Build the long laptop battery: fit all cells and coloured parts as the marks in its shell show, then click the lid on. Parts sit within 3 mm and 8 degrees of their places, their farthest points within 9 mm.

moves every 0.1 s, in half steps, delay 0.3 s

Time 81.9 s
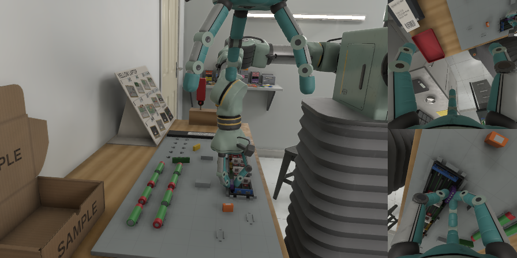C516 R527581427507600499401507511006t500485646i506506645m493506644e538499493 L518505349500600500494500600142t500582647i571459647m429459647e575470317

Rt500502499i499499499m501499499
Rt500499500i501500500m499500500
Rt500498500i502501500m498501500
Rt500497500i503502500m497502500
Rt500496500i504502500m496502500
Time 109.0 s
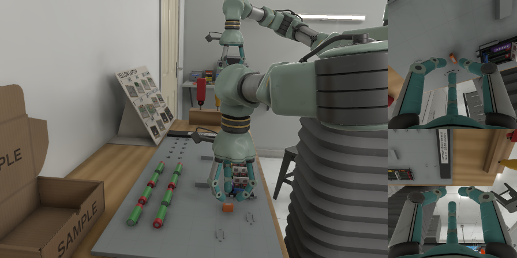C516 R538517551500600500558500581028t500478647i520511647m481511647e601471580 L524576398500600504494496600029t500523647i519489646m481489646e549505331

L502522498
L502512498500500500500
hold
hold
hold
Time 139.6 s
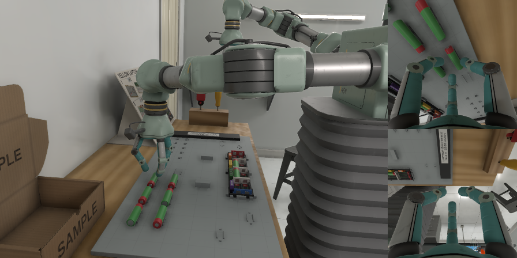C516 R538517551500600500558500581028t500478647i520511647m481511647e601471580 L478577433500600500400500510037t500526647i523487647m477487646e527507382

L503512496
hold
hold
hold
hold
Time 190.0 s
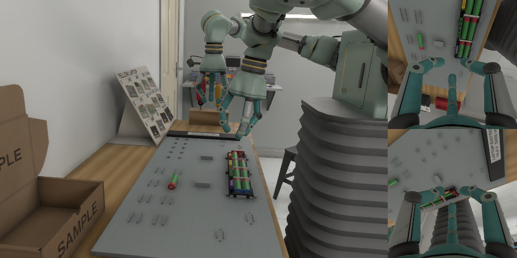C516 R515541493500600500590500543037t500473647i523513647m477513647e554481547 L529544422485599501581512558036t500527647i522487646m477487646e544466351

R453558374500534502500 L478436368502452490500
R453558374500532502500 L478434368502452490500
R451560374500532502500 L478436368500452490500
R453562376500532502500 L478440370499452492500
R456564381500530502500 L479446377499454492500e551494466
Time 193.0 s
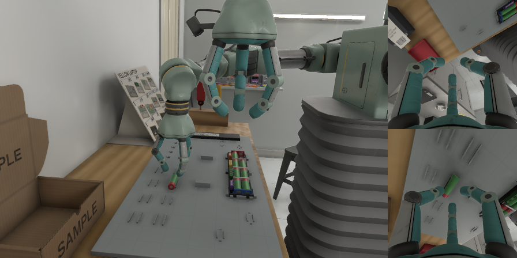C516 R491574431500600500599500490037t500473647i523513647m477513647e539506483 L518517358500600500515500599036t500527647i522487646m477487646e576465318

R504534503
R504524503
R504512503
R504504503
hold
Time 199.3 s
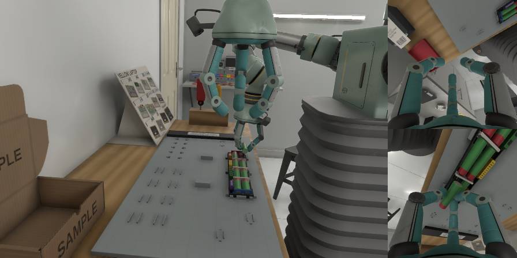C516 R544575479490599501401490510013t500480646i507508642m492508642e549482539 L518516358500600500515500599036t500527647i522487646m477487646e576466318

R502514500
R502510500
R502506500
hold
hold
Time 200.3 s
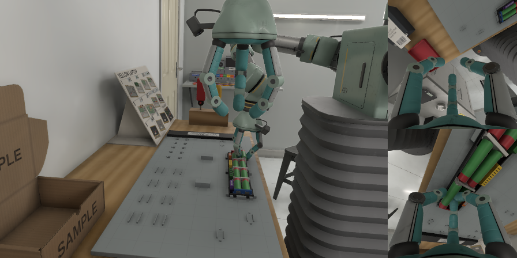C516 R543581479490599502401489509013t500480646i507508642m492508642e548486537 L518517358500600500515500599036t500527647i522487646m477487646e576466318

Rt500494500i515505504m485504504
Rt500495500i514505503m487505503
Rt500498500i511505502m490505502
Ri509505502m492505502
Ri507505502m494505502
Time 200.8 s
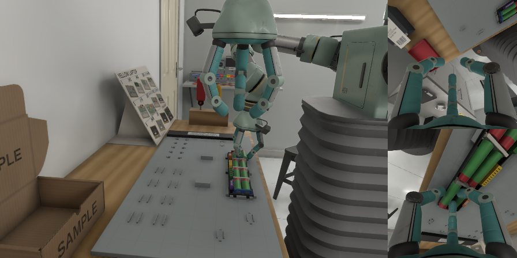C516 R544580479490599502401489509030t500474646i518510645m481510645e548485537 L519516358500600500515500599036t500527647i522487646m477487646e576466318

Ri506506502m495506502
R498500502
R498492502498500498500m497506502
R498482502497500493500i505506502m497507502
R496470501498500489500i504506502m498506502
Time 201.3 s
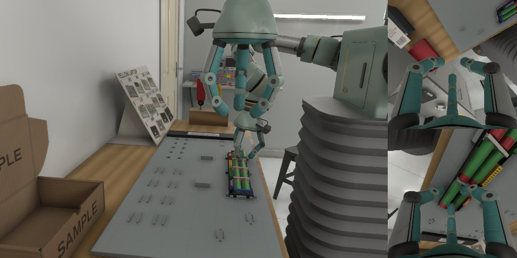C516 R544580479490599502401490509038t500473646i524511646m475511646e548485537 L519516358500600500515500599036t500527647i522487646m477487646e575465318

R496460501498500487500i502505502
R500460502498500487500i497499500m502500500
R504466503497500491500i495496499m504497499
R504480501m504496498
R504490501498500498500
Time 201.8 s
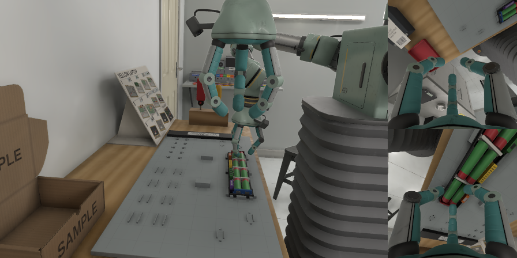C516 R543575479496600501401496509046t500473646i528518648m473518648e550481539 L518517358500600499515500599036t500527647i522487646m477487646e576466318

hold
hold
hold
hold
hold
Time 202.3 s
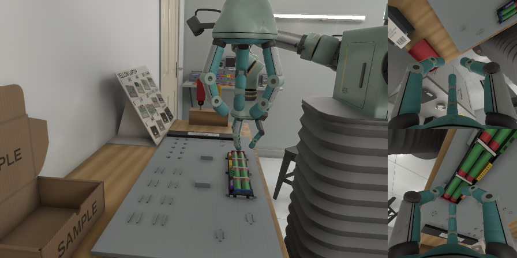C516 R544572479500600500400500509038t500473646i524514647m477514646e551480540 L518517358500600500515500599036t500527647i522487646m477487646e576466318

hold
R499490508500504500500t500491500i507504499m492504500
R495482515500510500500t500483500i515508499m485508500
R485480540500526500500t500477500i521512500m479512500
R476486565500542500500t500479500i519511500m481511500
R463494597500564500500
R452500622500578500500
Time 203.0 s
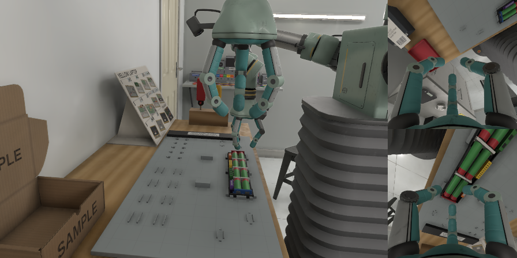C516 R543570480500600500401500513061t500461647i533519647m467519647e552479543 L518517358500600500515500599036t500527647i522487646m477487646e576466318

R446502637500590500500
R444502643502594500500
R443502642502596500500
R443502642502596500500i501500500
R443506640500594500500
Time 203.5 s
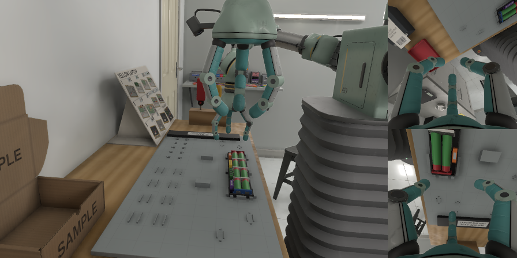C516 R533570504500600500422500563096t500444647i548528647m452528646e566482561 L518516358500600500515500599036t500527647i522487646m477487646e576466318

R446510635502590500500
R453516618502578502500
R463516595502564502500e505516507
R477512561502542502500
R488504534502524500500
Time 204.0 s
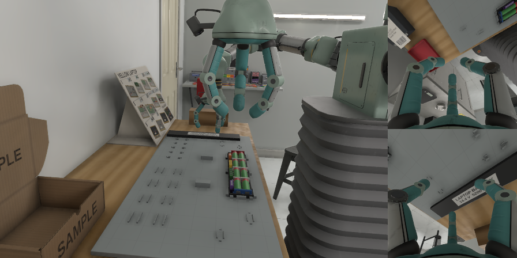C516 R519572535501600500485500599096t500444647i549528647m452528646e575487571 L518516358500600499515500599036t500527647i522487646m477487646e576466318

hold
hold
hold
hold
hold
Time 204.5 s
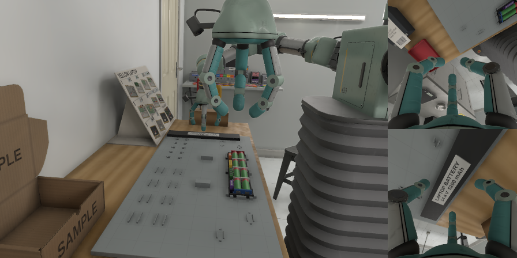C516 R515574546501600500511499599096t500444647i549528647m452528646e575488571 L518516358500600499515501599036t500527647i522487646m477487646e576466318

hold
R500498498
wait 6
R502510500500500502500
R502524502498500502500
R502536502
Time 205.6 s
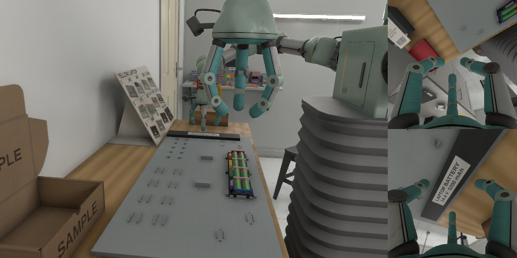C516 R515574546501600501511499599096t500444647i549528647m452528646e575488571 L518516358500600499515501599036t500527647i522487646m477487646e576466318

R502538502
R502532500
R504524499
R502512498
hold
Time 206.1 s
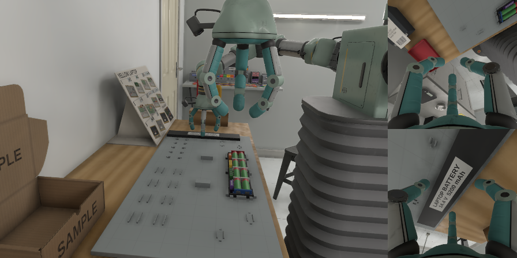C516 R514581546500600500511500599096t500444647i549528647m452528646e574493571 L518516358500600499515501599036t500527647i522487646m477487646e576466318

hold
R502498500
hold
Rt500504500i496498500m504498500
Rt500512500i489494500m511494500
hold
R504498501t500501500i498499500m502499500
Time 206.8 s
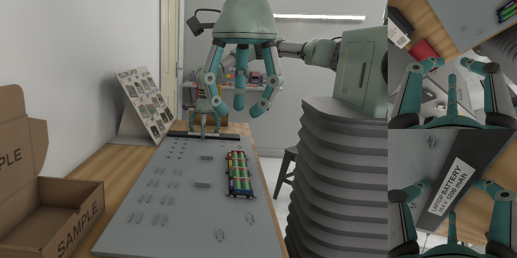C516 R514583546500600500511500599095t500444647i548528646m452528646e574494571 L518516358500600499515500599036t500527647i522487646m477487646e576466318

Rt500501500i496497500m504497500
Rt500507499i490494499m510493499
Rt500512498i484491497m515491497
R502496500i487492497
R502490500t500517497i488490497m513490497
R502476500t500515498i493490498m508490498
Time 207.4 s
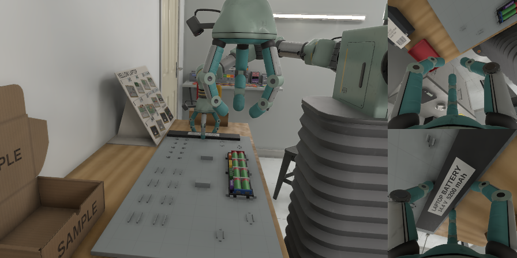C516 R515583546500600500511500599075t500452647i537523646m462523646e574494571 L518516358500600499515500599036t500527647i522487646m477487646e576466318

R502462500t500514498i495490499m505490499
R503448496t500512498i498491499m501491499
R505438493500502500500t500511499i500491500m500492500
R511448473500512498500t500510499i501492500m499492500
R517466450500524498500i501493500m498493500
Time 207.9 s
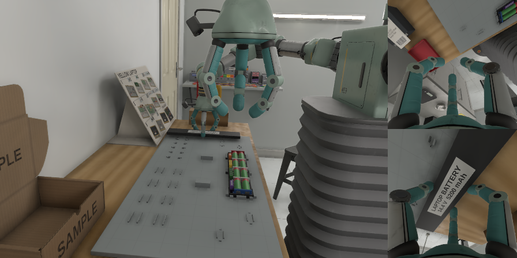C516 R515579547500600500511500599068t500452646i532522646m468522646e575491572 L518516358500600499515501599036t500527647i522487646m477487646e576465318

R527484415501540496500
R534492386501554496500i501493499m499493499
R542496365501564494500
R546496356501570494500
R546496352501572492500
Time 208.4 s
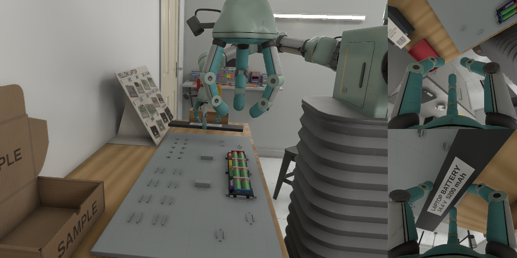C516 R518571536501600500527500596069t500451647i533521646m467521646e573487569 L518516358500600499515501599036t500527647i522487646m477487646e576465318

R547496350501572492500t500512498i500491499m500491499e431504429
R546496352503572492500i493494498m506494498e429508420
R548496352503572492500
R548496352505572493500t500513499
R546498354505572493500
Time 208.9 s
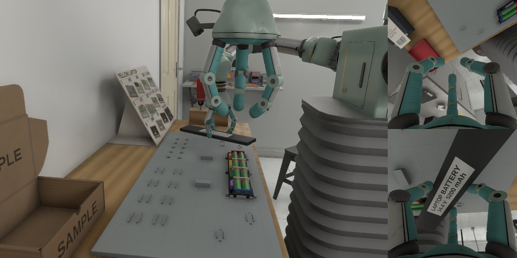C516 R527571503506600500572496569069t500451646i533521646m467521646e559488556 L518517358500600499515501599036t500527647i522487646m477487646e576466318

R546502356505572493500t500511499i496493499m504494499
R545506362505570495500
R540510379505560495500t500510499i497494499m503494499
R533512404505548495500
R521510439503532496500i498494499
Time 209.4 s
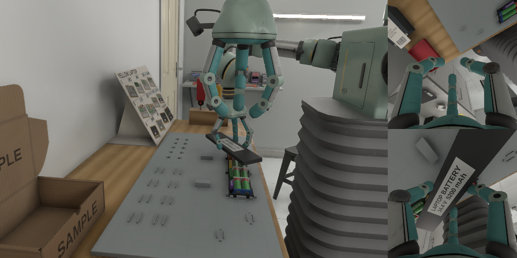C516 R538571470512599499597489520068t500452647i532522646m468522646e545494533 L518517358500600499515500599036t500527647i522487646m477487646e576466318

R512504466502518498500m502494499
R506500487500508500500
hold
R502498502
hold
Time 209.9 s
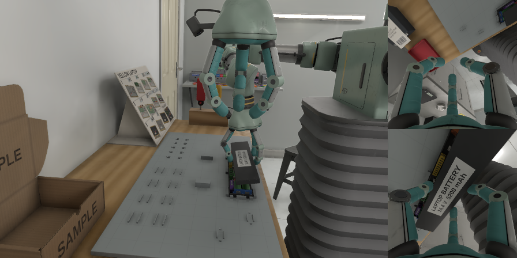C516 R543573452514599499599486491068t500451647i533522646m468522646e541499521 L518517358500600500515500599036t500527647i522487646m477487646e576466318

hold
hold
hold
R503498505
hold
hold
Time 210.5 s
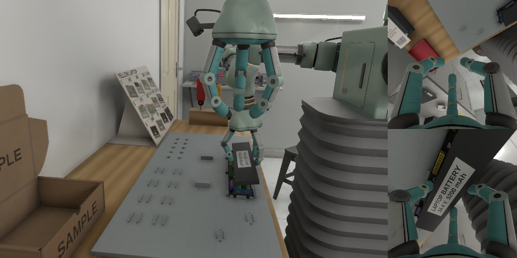C516 R543573452514599499598486490068t500451647i533522646m468522646e541499521 L518517358500600500515500599036t500527647i522487646m477487646e576466318

hold
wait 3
R493500503500500502500
R485502505
R481506505501502504500i498493499
R483506505
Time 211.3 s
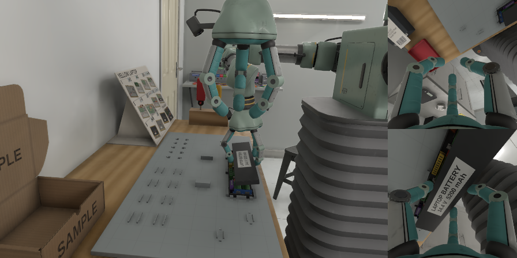C516 R543573452514599499599486490068t500451647i533522646m468522646e541499521 L518517358500600500515500599036t500527647i522487646m477487646e576466318

R489508502
R496508501
R502510502
R504512503
R506508501
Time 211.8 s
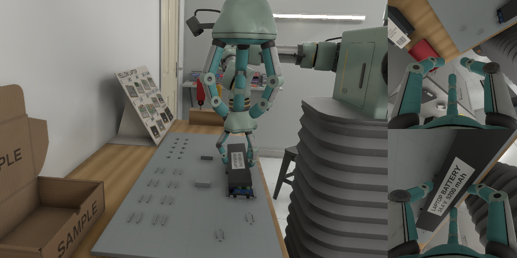C516 R539575453512599499599488489069t500451647i533522646m468522646e541500521 L518517358500600500515500599036t500527647i522487646m477487646e576466318

R510506500500500502500
R512504500500500510500
R512508500501500516500
R508508501502500521500
R504508501501500518500
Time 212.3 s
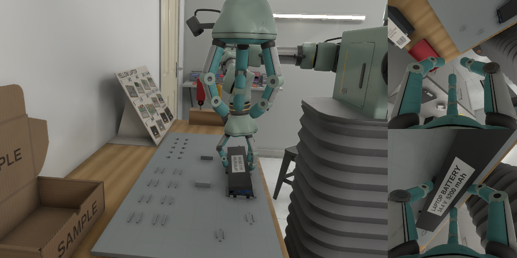C516 R540578453511599499599489489069t500451647i533522646m468522646e540501521 L518517358500600500515500599036t500527647i522487646m477487646e576466318

R502506502500500512500
R502504502501500506500
hold
hold
hold
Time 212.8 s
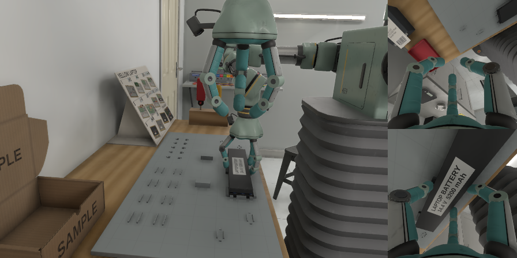C516 R540580453499600500599501489069t500451647i533522646m468522646e540501520 L518517358500600500515500599036t500527647i522487646m477487646e576466318

Rt500506500i499496500m501496500
Rt500501500i500500501m501500500
Rt500499500i501501500m499501500
Rt500497500i503501500m497501500
Rt500496500i504501500m496501500
Rt500492500i512505500m488505500
Rt500494500i513505500m486505501
Rt500498500
Rt500502500m495501500
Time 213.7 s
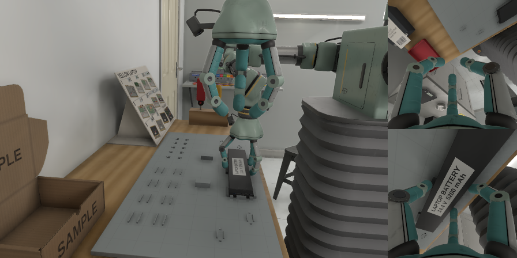C516 R540580453499600501599501489080t500446647i538524646m463525646e540501520 L518517358500600499515500599036t500527647i522487646m477487646e576466318

Rt500502500i502500500m498500500
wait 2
R502494502
R502490502
R502482502
R504476501
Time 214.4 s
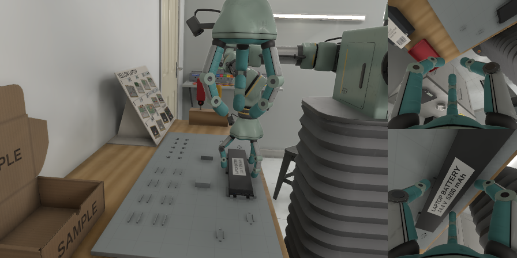C516 R540580453499600501599501489095t500444647i548528646m452528647e540501520 L518517358500600500515500599036t500527647i522487646m477487646e576466318

R504474501498500498500
R502478502
R502484502
R502490502
hold
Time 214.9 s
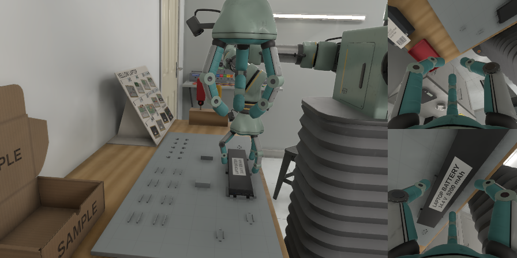C516 R540576453499600500599501489095t500444647i548528646m452528647e540498520 L518517358500600500515500599036t500527647i522487646m477487646e576466318

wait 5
Rt500508500i492495500m507496500
R500500502t500512500i489494500m510494500
R498500502t500511500i489494500m510494500
R498500502t500511500i490494500m510494500
R498500502t500512500i490494500m510494500
